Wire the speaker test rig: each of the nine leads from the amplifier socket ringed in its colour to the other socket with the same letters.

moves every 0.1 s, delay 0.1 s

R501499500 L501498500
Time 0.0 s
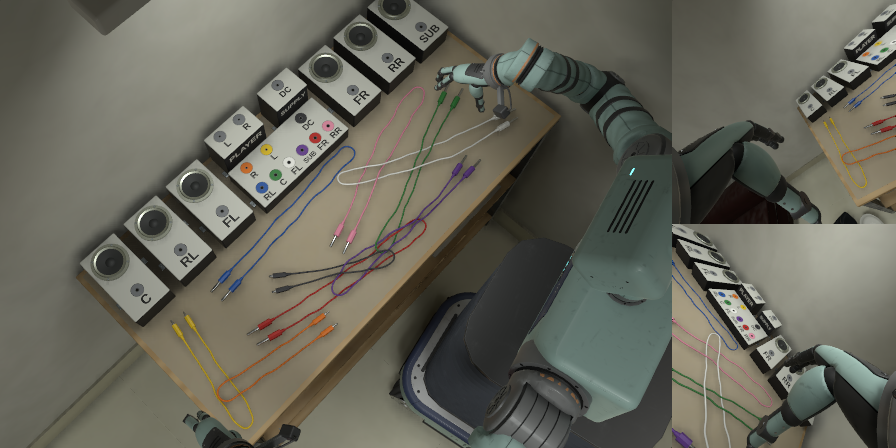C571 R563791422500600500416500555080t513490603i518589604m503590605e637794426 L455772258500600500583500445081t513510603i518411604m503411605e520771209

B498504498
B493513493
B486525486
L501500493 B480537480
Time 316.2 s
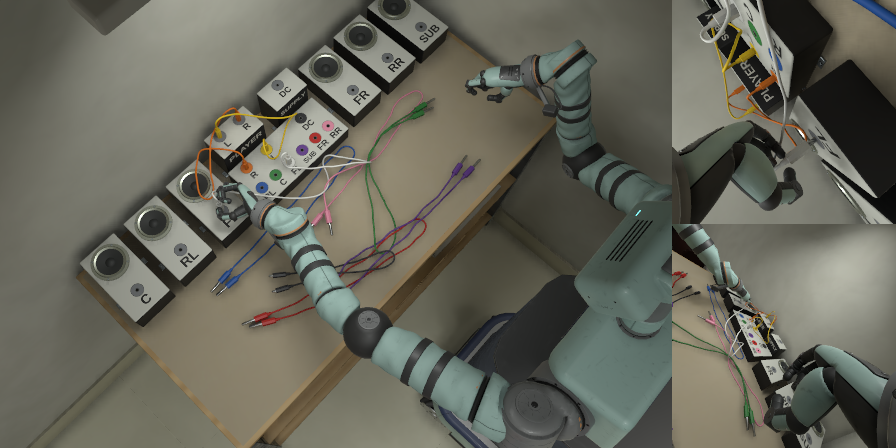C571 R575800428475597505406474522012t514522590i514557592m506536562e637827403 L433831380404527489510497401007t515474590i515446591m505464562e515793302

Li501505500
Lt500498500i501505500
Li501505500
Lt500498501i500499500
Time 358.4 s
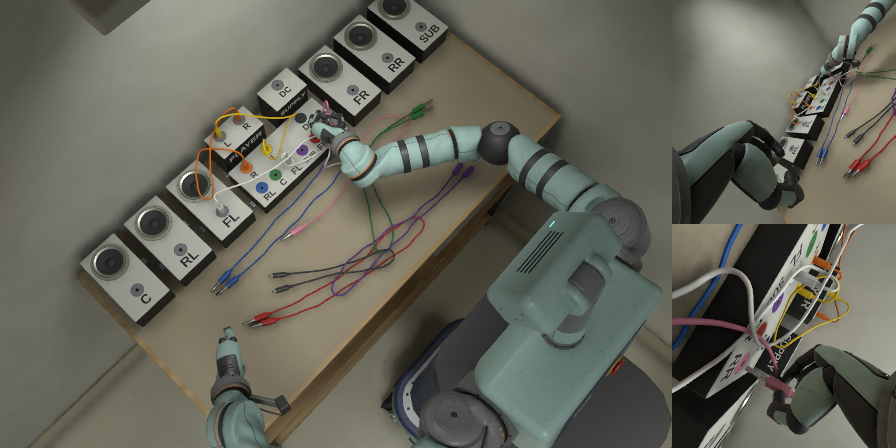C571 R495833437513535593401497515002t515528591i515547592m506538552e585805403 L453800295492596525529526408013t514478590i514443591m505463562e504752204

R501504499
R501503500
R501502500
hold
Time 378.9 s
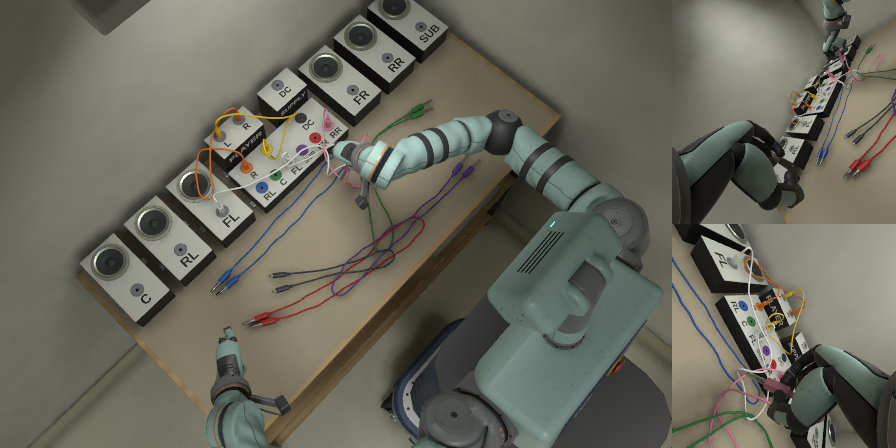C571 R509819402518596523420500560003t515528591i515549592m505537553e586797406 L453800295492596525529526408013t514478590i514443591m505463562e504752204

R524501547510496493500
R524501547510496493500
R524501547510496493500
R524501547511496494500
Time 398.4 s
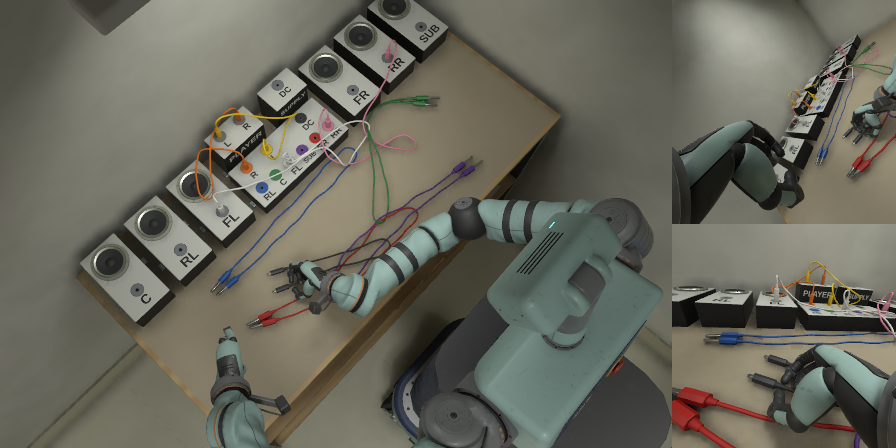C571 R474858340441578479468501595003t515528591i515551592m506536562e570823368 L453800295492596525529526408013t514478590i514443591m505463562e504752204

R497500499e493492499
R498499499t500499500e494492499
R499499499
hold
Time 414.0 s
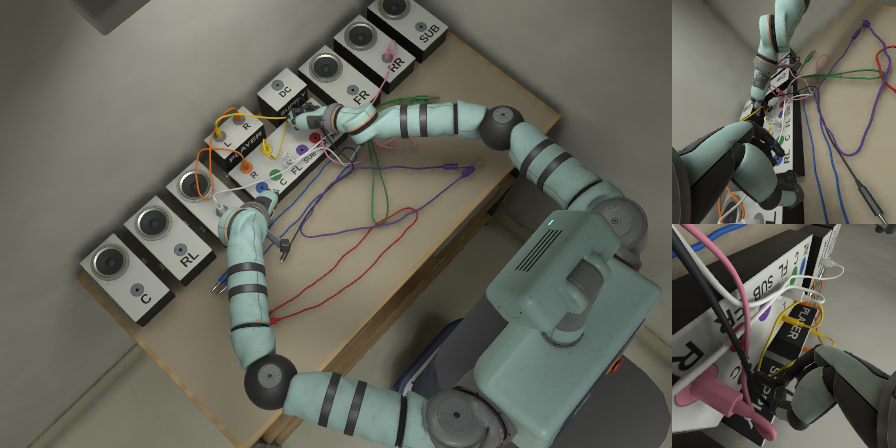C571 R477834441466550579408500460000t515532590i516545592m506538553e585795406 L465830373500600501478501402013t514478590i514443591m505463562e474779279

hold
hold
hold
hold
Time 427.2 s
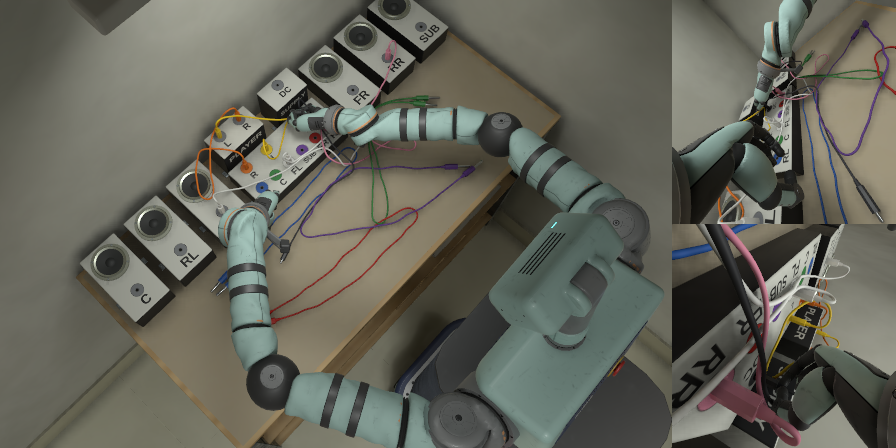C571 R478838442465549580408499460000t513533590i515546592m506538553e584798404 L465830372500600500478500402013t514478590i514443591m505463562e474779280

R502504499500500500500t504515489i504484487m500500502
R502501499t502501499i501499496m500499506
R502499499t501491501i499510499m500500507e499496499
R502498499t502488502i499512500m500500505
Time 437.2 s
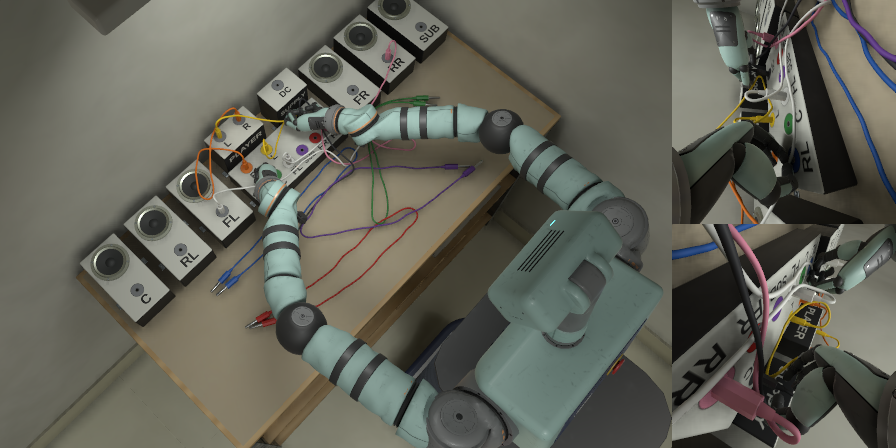C571 R478838442465549580408499460012t514522590i514557591m506537562e584797405 L454846397450587504492500400000t514468591i516456592m505463562e485786303

hold
Lm500500497
Li497506497
Lm500500497
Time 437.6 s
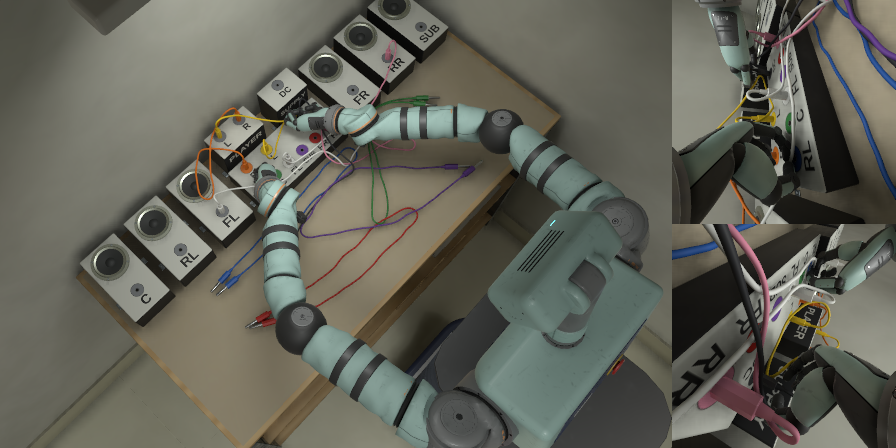C571 R478838442465549580408499460012t514522590i514557591m506537562e584797405 L453846397450587504493501400000t516468591i521457591m505463559e485786303

Lm500500497
hold
Lm500500498
L501501498t502489495i502509495m500500498
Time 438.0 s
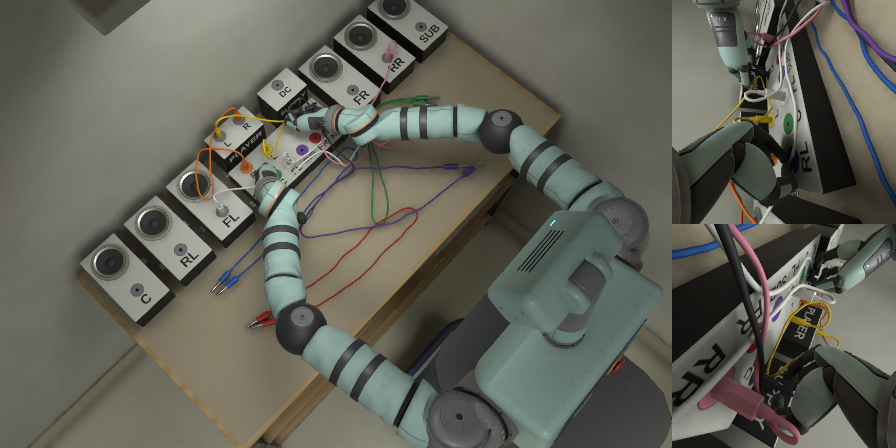C571 R478838442465549580408499460012t514522590i514557591m506537562e584797405 L454846397450587504492500400000t514468591i516456591m505463555e485786302

L502500496t502488494i502510494m500499498
L505500494t502488493e499497498
L508500491
L510500488i502511493
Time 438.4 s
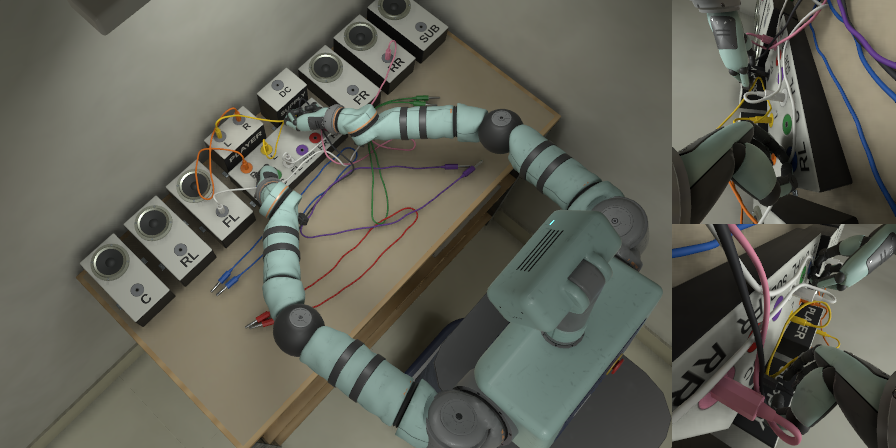C571 R478838443465549580408499460012t514522590i514557591m506537562e584797405 L455846395450586504492500400000t514468591i516456592m505462553e484785302

L510500487t502489494i502510494
L511500487
L511500488t502488493i502511493
L509500490
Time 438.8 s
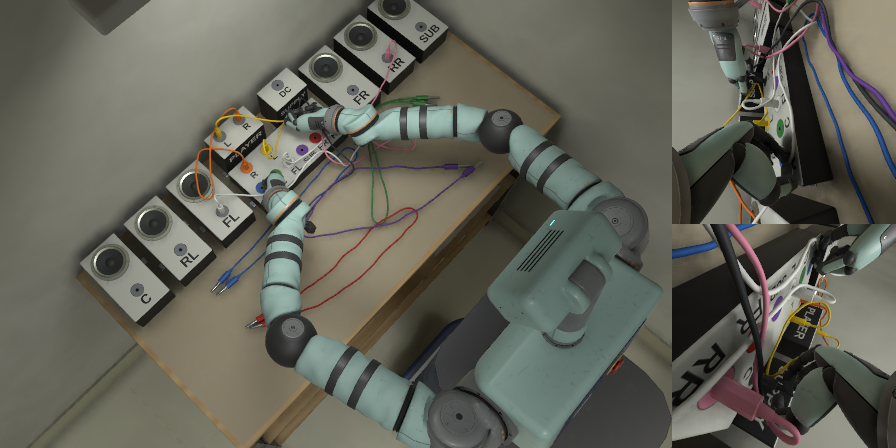C571 R478838442465549580408499460012t514522590i514557591m506537562e584797405 L459846391450586504492501400000t514467591i516456592m505462553e481783297

L507500491
L506500494
hold
hold
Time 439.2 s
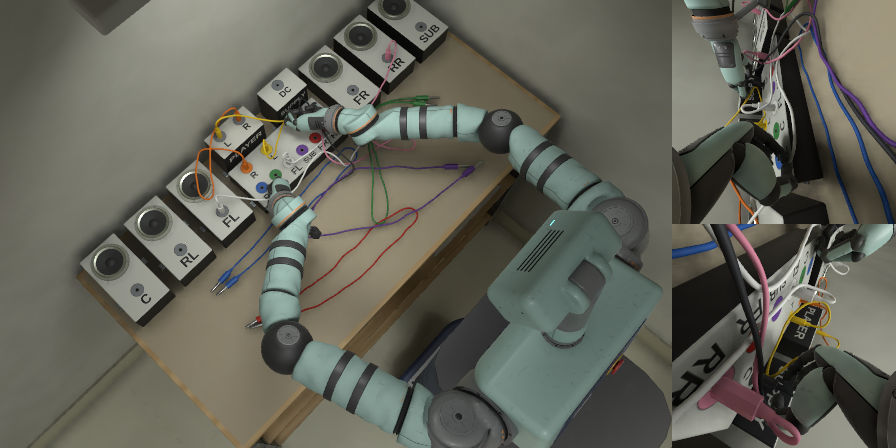C571 R478838442465549580408499460012t514522590i514557591m506537562e584797405 L461846388450586504492501400000t514467591i516456592m505462553e479783294

L501500498
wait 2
R502497498 L502500498t502490494i502509494
R502495498 L503498497t501498497i500500498m500501504
R502493496 L504494495t501507499i499491500m500502505
R504491492 L504489493t501511501i499487500m500501508
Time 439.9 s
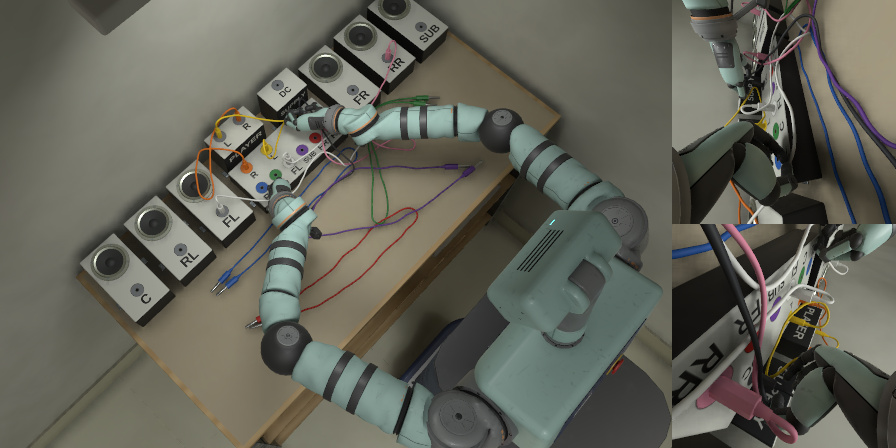C571 R478837442465549580408499460012t514522590i514557591m506537562e585796405 L461846388450587504492500400000t514468591i516456591m506463554e479782293

R507488486 L502482488501499499500t500512502i498487501
R508487482499500500500 L499477482501498497500t500507500i499493500m500499504e493484484
R507487480496502499500 L495472473502496493500t500502499e490481474
R505488478493504497500 L492470465504494491500e489480464
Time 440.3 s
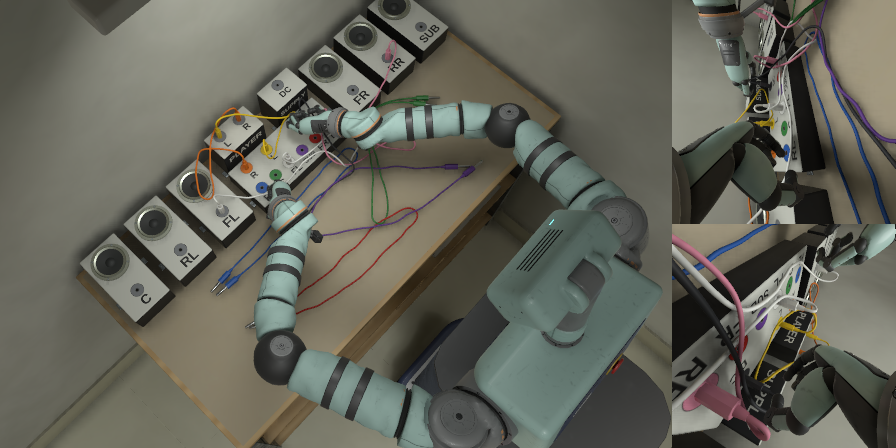C571 R480833437465550579408499461012t514522590i514557591m506537562e588796408 L462839383452587504494502400013t514478591i514443592m506464561e477777288

R501489478489506496500 L490469459505493490500i500501500
R499489478486507495500 L489468457505493489500
R498490478485507495500 L490469456505493489500
R498490479485508495500 L491470455506493489500
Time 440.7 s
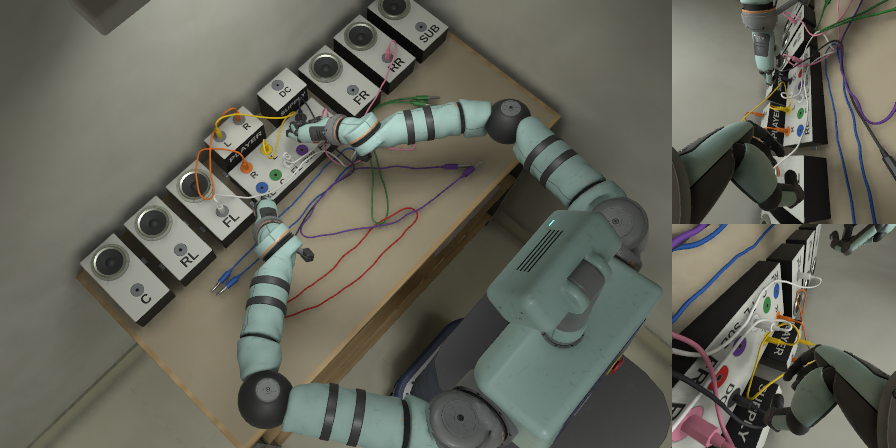C571 R481829428475564573405498469012t514522590i514557591m506537562e587791408 L458827366464593507504509401013t514478590i514443591m506463562e472768268

R498490480484508496500 L492471454506493489500
R499490480484508496500 L492472453506494490500
R499491479484508497500 L493472454506494491500
R499492480484508497500 L492471454507494491500
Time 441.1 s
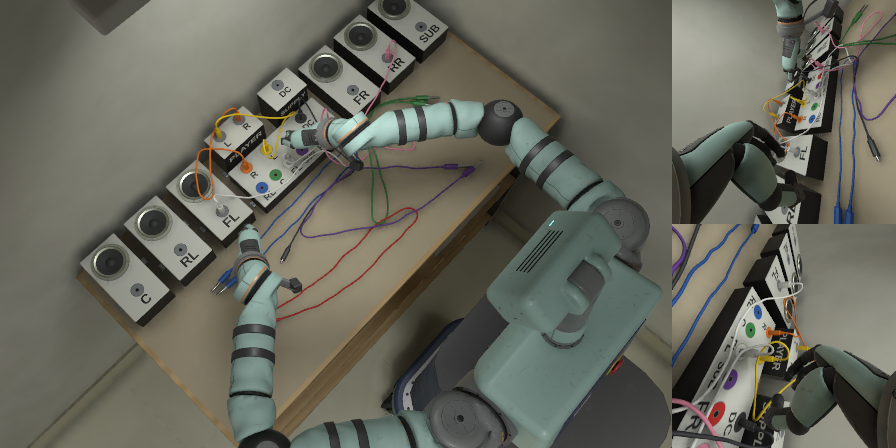C571 R480826418488581558402499481012t514522590i514557591m506537562e581787405 L454814346478597513516517403013t514478590i514443591m506463562e474762245

R499496481483508498500 L493472456507495491500
R500501481484508499500 L494475460506495492500
R500505481484507499500 L496480470505497494500
R500508481483507499500 L497487481503498496500
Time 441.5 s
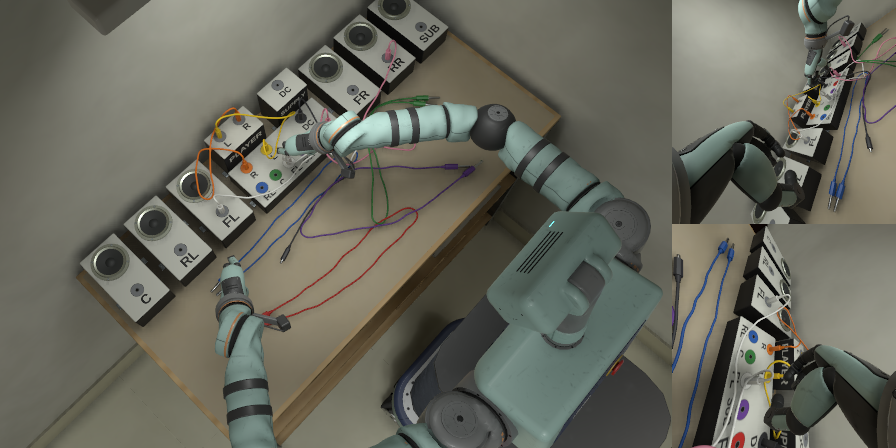C571 R479825409497593537400499493012t514522590i514557591m506537562e577786402 L451803327489597522527524407013t514478590i514443591m506463562e483758226

R499509481483508500500 L499493491
R499509482484508501500
R500510481484508501500
R501509480484508502500
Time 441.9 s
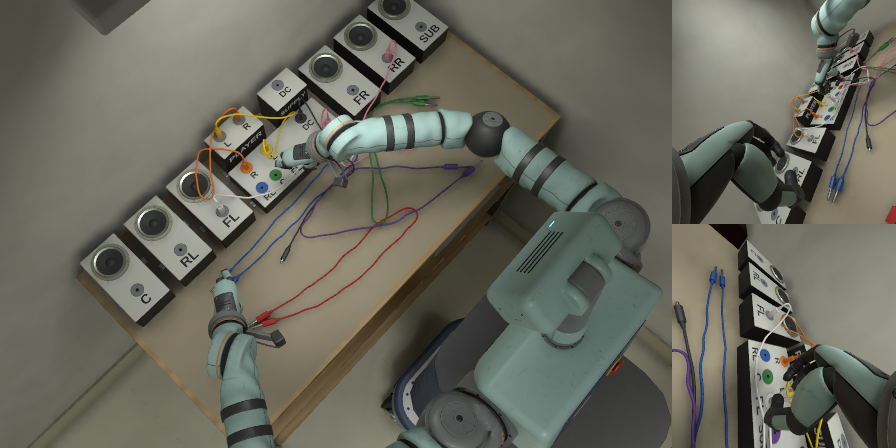C571 R478830400500599513400499505012t514522590i514557591m506537562e575789399 L450800322492597525529526408013t514478590i514443591m506463562e486757221

R501509481484508502500
R501509481484508502500e501509498
R500509480484508503500 L501498500
R500510481484508504500
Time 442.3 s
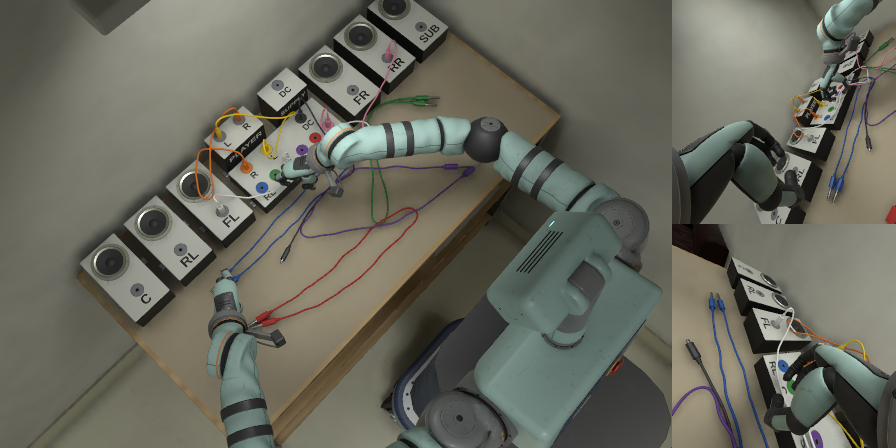C571 R478835390498599488402500518012t514522590i514557591m506537562e576794399 L450800322492597525529526408013t514478590i514443591m506463562e486757221

R501511481484508505500
R501511480484508505500
R501510480484508505500
R501511480485507505500 L502498500
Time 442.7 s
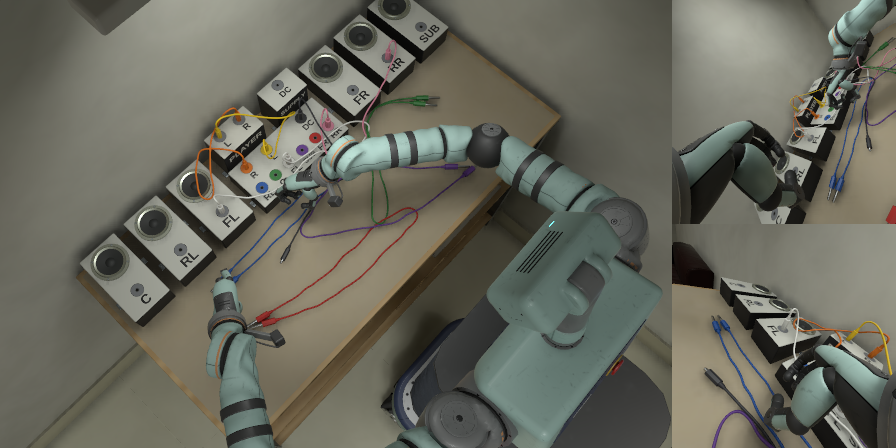C571 R477840381489593465405500530012t514522590i514557591m506537562e578801399 L450800322492597524529526408013t514478590i514443591m506463562e485757221

R501511481485507506500
R502509483486507506500
R502506487490506505500
R501504492494504503500
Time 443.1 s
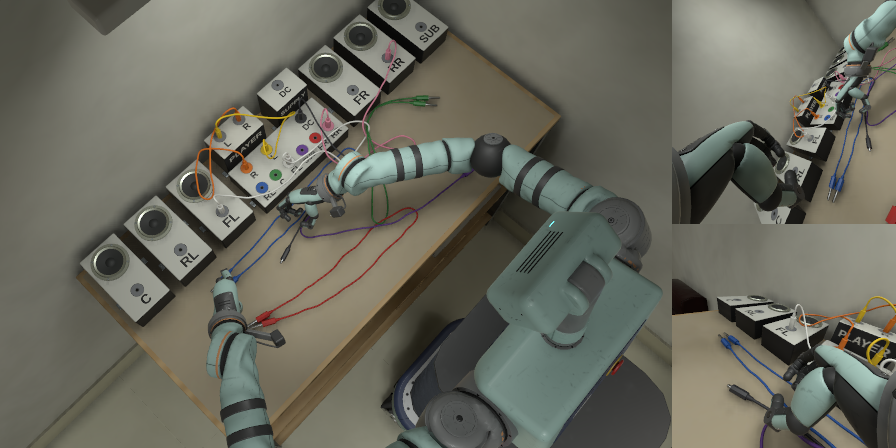C571 R477845372477582447409500540012t514522590i514557591m506537562e582810397 L450800322492597524529526408013t514478590i514443591m506463562e485757221

R501501495
R502499498499500501500
hold
hold
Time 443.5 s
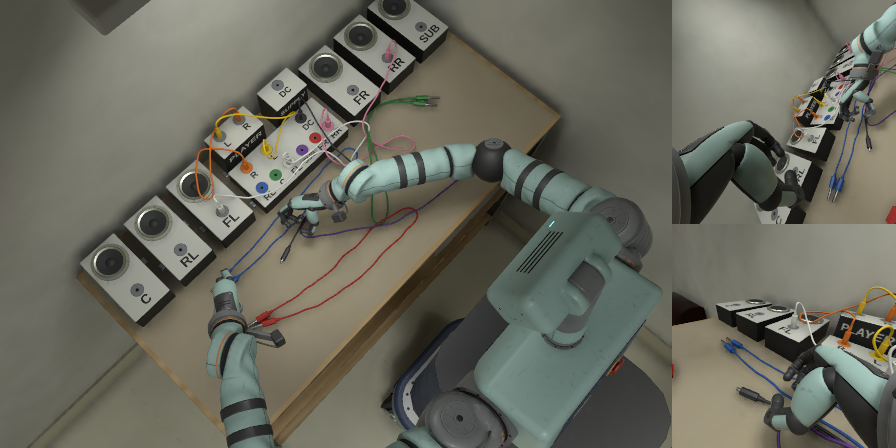C571 R476846369472578444410500544012t514522590i514557591m506537562e583813397 L450800322492597524529526408013t514478590i514443591m506463562e485757221

hold
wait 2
L502498501
hold
hold
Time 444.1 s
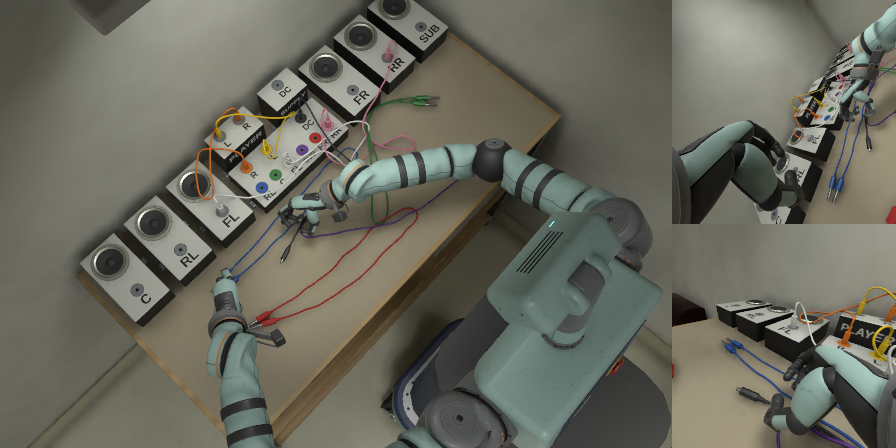C571 R476846369472578443410500544012t514522590i514557591m506537562e583813397 L450800322492597524529526408013t514478590i514443591m506463562e485757221

hold
R500501498t500504501i500496501
R499503496
R499505494i500495500
R498507493t500503500
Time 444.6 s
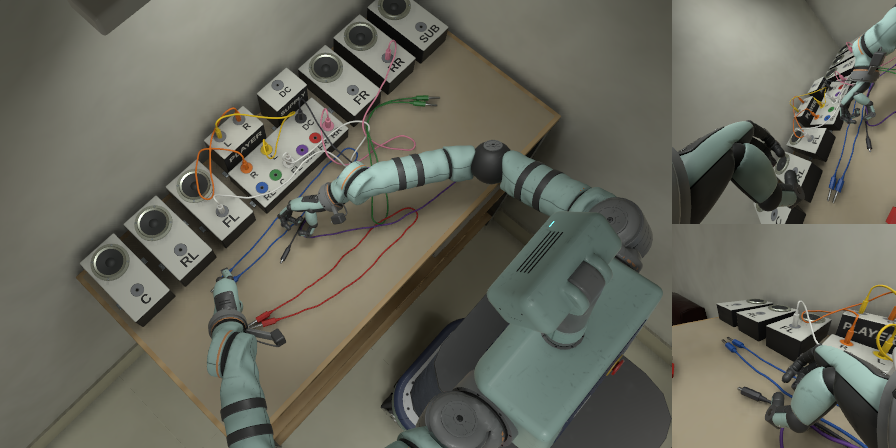C571 R476847368472578443410500543008t514525591i515554592m506537562e583813396 L451800322492597524529526408013t514478590i514443591m506463562e485757221

R497508492t500498499i500498499
R497508492t501501498i501496498m500500499
R498509493t500501500i500499500m500500501
R498511494500501499500t500502499i500497499m500499500
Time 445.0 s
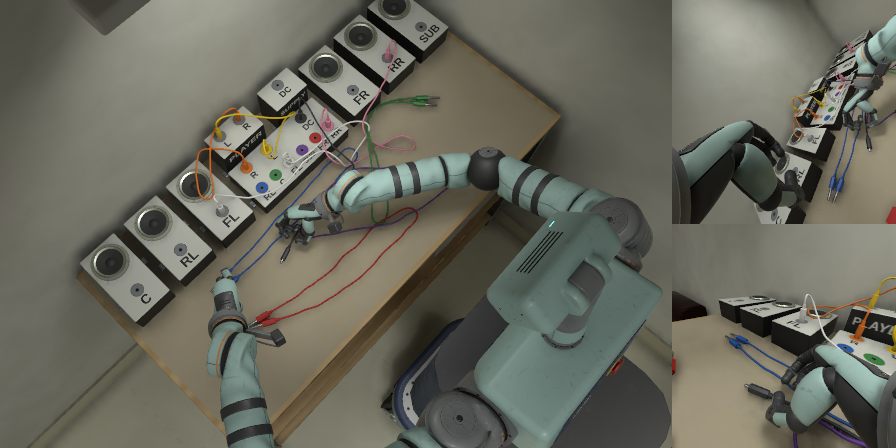C571 R474852365472578443410500543005t515526590i515550591m506537562e581815393 L450800322492597524529526408013t514478590i514443591m506463562e485757221

R499513496t500500501i500501501m500500501
R501513497500500500500t500501501
R501509498t500500501
R500503496
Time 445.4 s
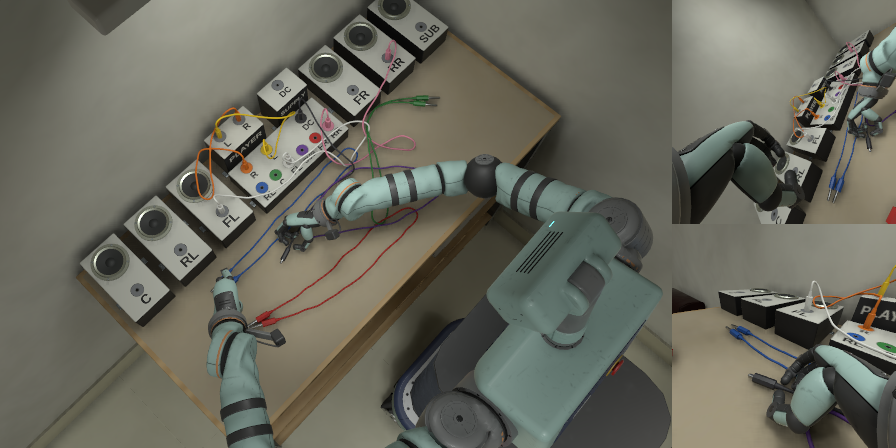C571 R473858363473578443410501544004t515527591i515551591m506537562e579817390 L450800322492597524529526408013t514478590i514443591m506463562e485757221

R499500496
R499500496m499500500
R500500497
hold
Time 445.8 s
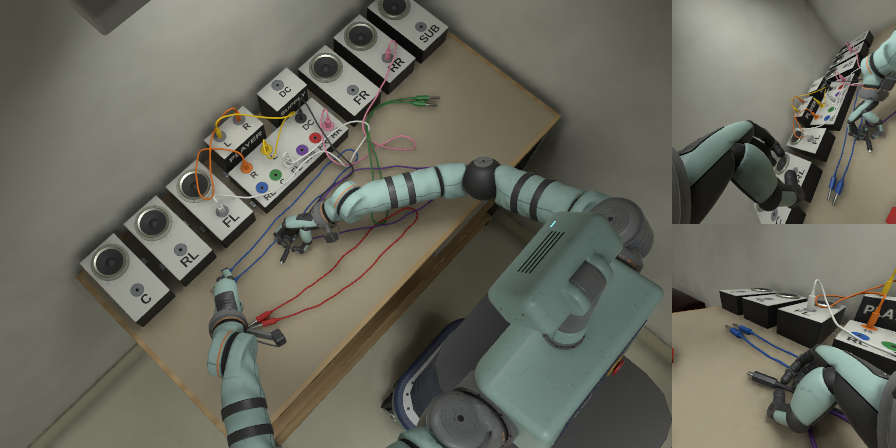C571 R472858362473578444410500544003t515528590i515551591m505537562e579818388 L451800322492597524529526408013t514478590i514443591m506463562e485757221

Ri499501500
hold
Rm500499500
Rt499502501i500497501
R502498499t500504501i501496501
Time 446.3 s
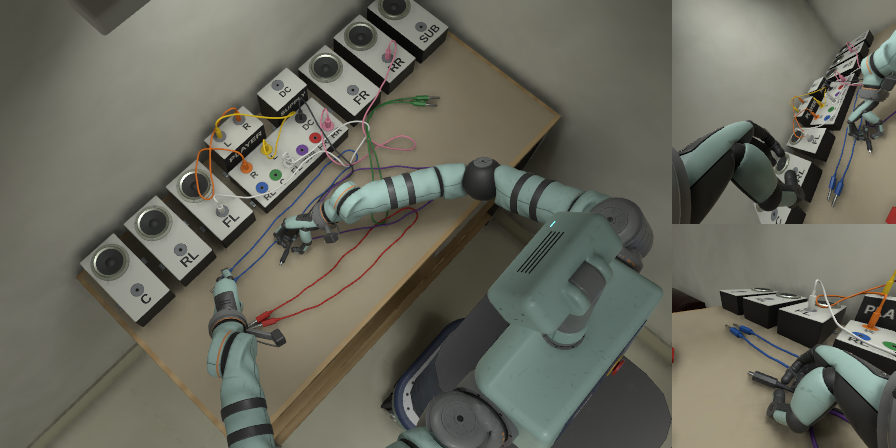C571 R472858362473578444410500544003t515528590i515551591m505537562e578818388 L451800322492597524529526408013t514478590i514443591m506463562e485757221

Rt500504500
Rt500504500i501495500m500501500
Rt499504500i500495500
Rt500502498i500496498
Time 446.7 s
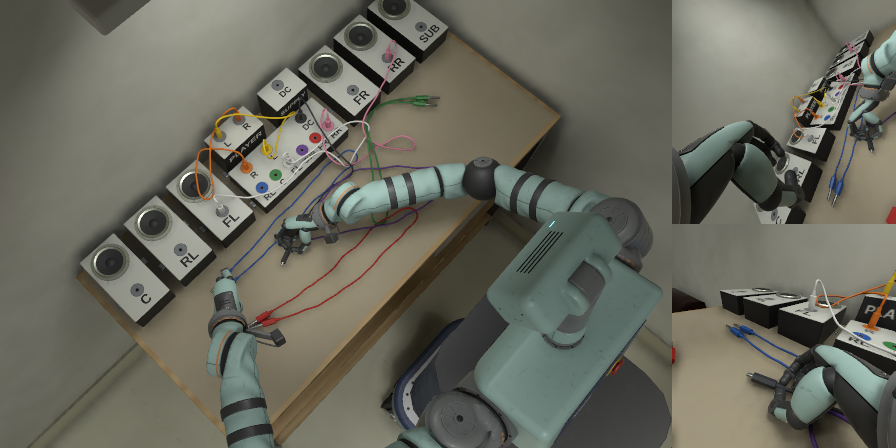C571 R472858362473578444410501544000t515531591i516547592m505536562e579818388 L450800322492597524529526408013t514478590i514443591m506463562e485757221

Rt501510494i502490493m500500498
Rt502516490i503484489m500500497
Rt502515491i503486490
Rt502513492i503487492m500500497
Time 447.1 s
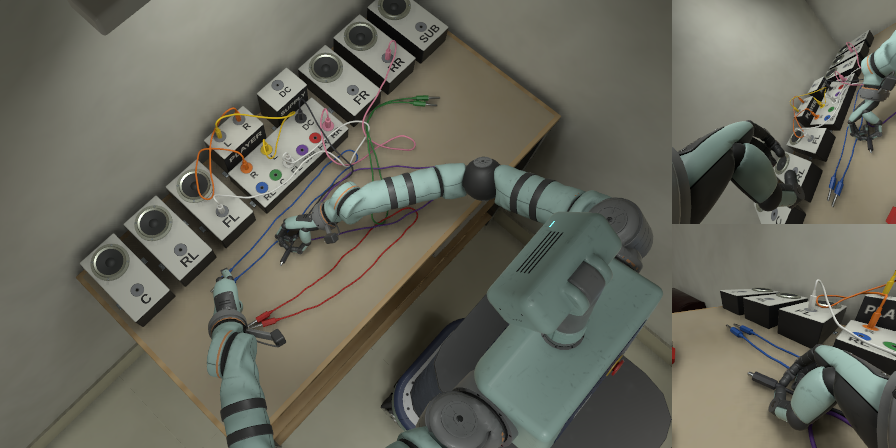C571 R472858362473578444410500544000t515532590i516546592m505537561e579818388 L450800322492597524529526408013t514478590i514443591m506463562e485757221

Rt501512493i502488493
Rt501508495i502492495m500500497
Rt501509495i502491494
Rt500508496i500492495m500500497
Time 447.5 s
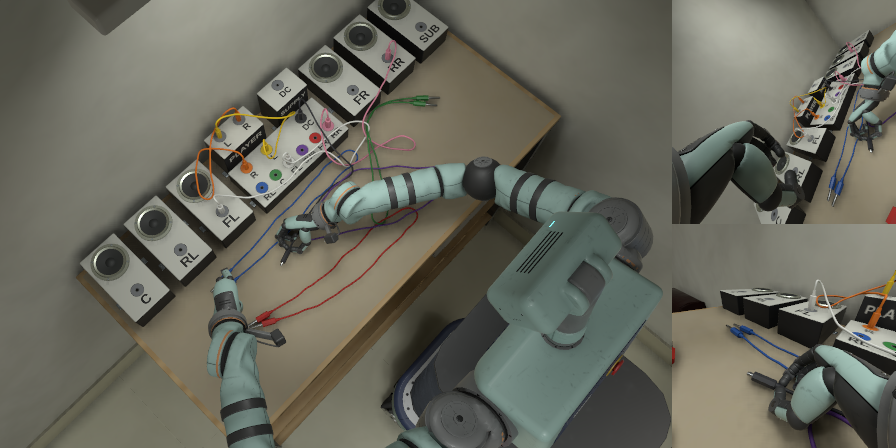C571 R472858362473578444410500544000t515532591i517546592m505537558e579818388 L451800322492597524529526408013t514478590i514443591m506463562e485757221

hold
Rt501508496m501500498
R502497500m500500498
R502495500
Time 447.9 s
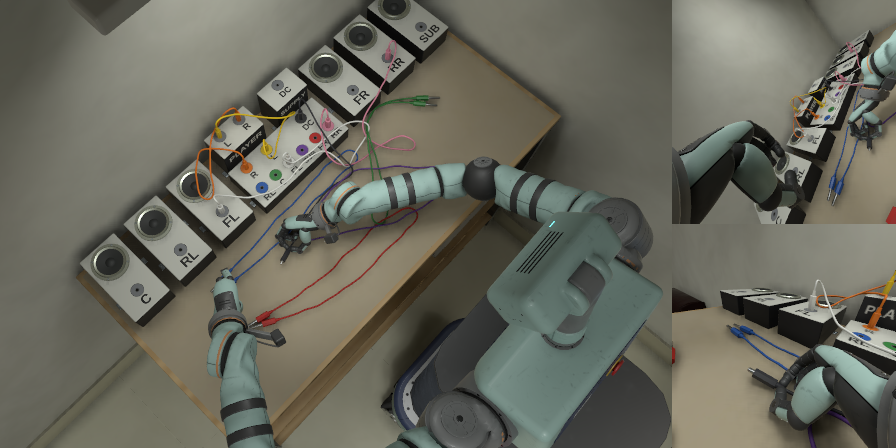C571 R472858362473578444410500544000t514532590i516545592m505537555e579818388 L451800322492597525529526408013t514478590i514443591m506463562e485757221

R504492500502500500500m500501498
R507487501503499499500
R511482503504498498500
R514478505506497497500
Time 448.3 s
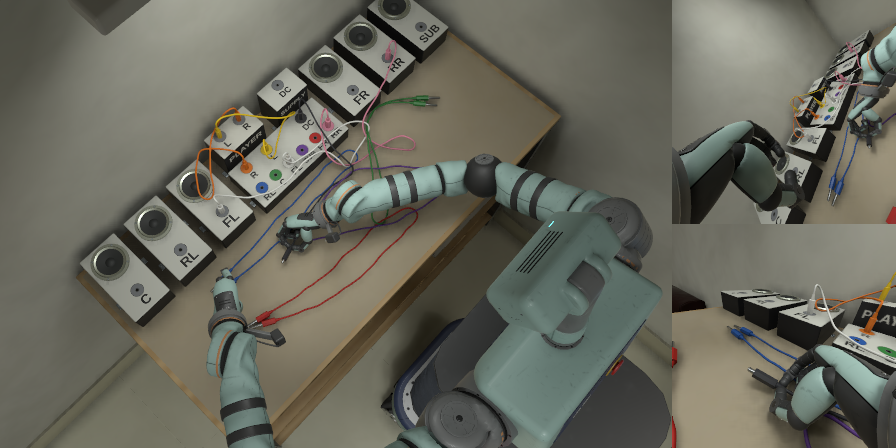C571 R474855362474580445410500543000t514532591i516545592m505538553e580817390 L450800322492597524529526408013t514478590i514443591m506463562e485757221

R516475506507496497500e504482516
R516474507507496497500t502510495i502491495
R517475508508496496500t502511493i502489493
R518476510510495496500t502513492i503488492
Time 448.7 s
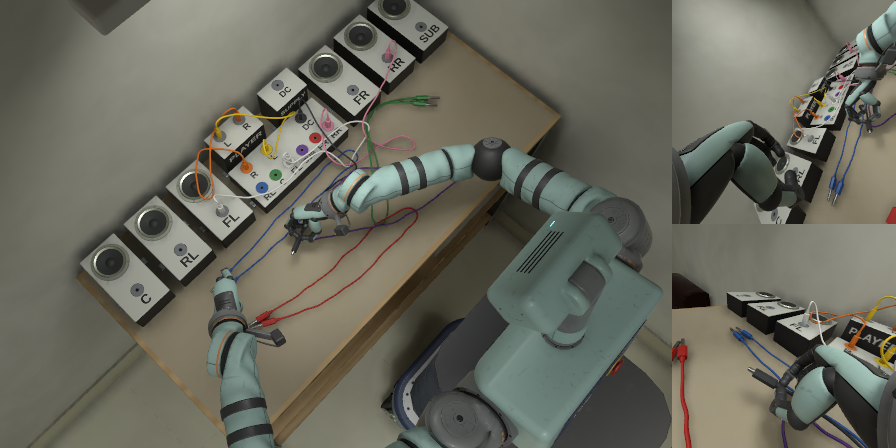C571 R480846365480586453408500539000t514532591i516545592m505538552e582810397 L451800322492597524529526408013t514478590i514443591m506463562e485757221

R519477513512494495500t502514491i503486491
R519478516513494495500t503516490i503485490
R519478517515493495500i504485489
R520479519516492495500t503517489
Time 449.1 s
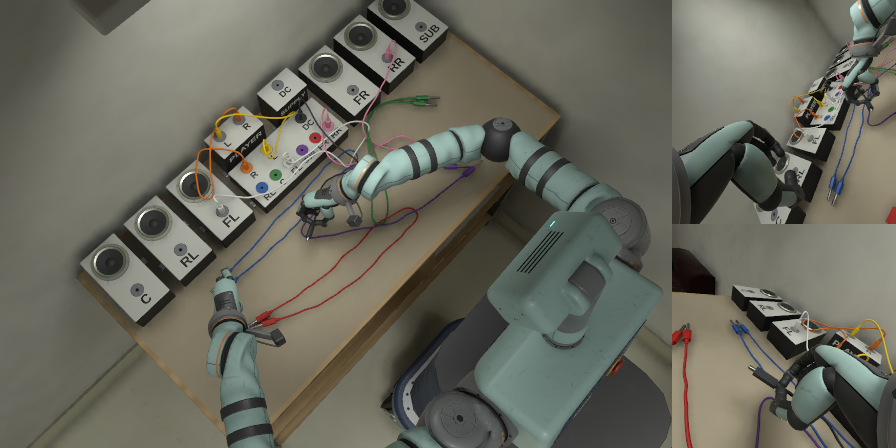C571 R488836372489594468405500532000t514532590i516545592m505538552e585801404 L450800322492597525529526408013t514478590i514443591m506463562e485757221

R521480519516492495500
R521480519517493495500
R521480519517493496500
R521480519517493497500
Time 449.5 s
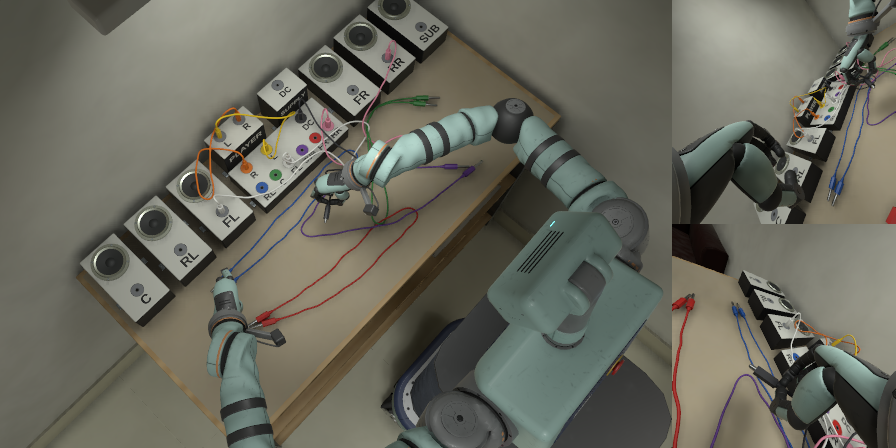C571 R497828381498600492402500521000t514532590i516545592m505538552e589791409 L451800322492597524529526408013t514478590i514443591m506463562e485757221

R520482520517493497500
R519484521517493497500
R518486521517493498500t502515491i503486491
R518489522517493499500t502510494i502490494
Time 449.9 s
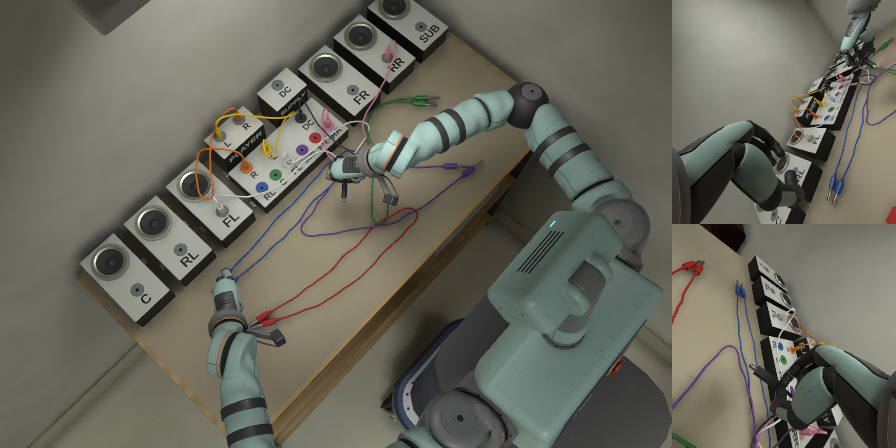C571 R505821391501598518400500510000t514532590i516545592m505538552e595783413 L451800322492597525529526408013t514478590i514443591m506463562e485757221

R517491524517493499500t501508496i501493496
R517492525517493499500
R517493524517493500500
R516493524517493501500
